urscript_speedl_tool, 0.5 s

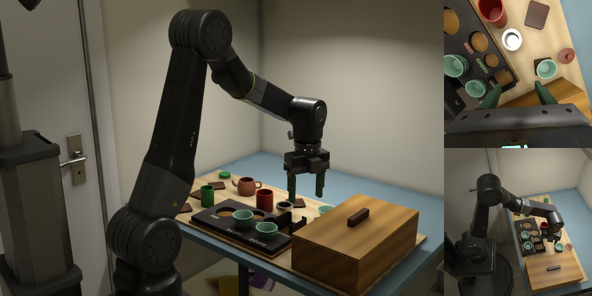R 207 527 1170, 0 100 0, 93 0 38, 71. Base. Camera 641, -1 32 95, 100 3 0

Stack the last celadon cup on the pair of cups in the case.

speedl(in_tool([0.029, 0.151, 0.068, 0.01, 0.00, -0.13]), a=5)
rq_move(89)
set_base([0.000, 0.000, 0.000])
